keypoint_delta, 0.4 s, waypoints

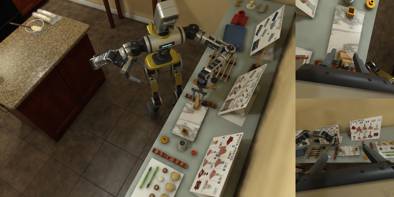R -138 1059 848, 83 49 -27, -32 2 -95, 110. L 227 1407 851, -20 91 -37, -88 0 47, 55. Base. Camera 1572, -8 84 53, 100 10 0

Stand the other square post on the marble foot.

L511353511503500497504499499
